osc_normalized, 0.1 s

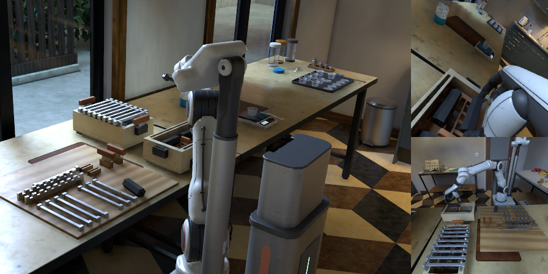R 466 -575 126, -1 -2 -100, -2 -100 2, 55, tips 21 14 177, 21 118 178, 9 64 89, -15 61 79, -31 60 72. Base. Camera -575 1061 867, 49 -79 -38, -83 -55 8

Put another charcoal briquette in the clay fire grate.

[-0.002, 0.004, -0.013, 0.018, 0.011, 0.000, 0.41, 0.000, 0.000, 0.000, 0.000, 0.000, 0.000, 0.000, 0.000, 0.000, 0.000, 0.000, 0.000, 0.000, 0.000, 0.000, 0.000, 0.000, 0.000]
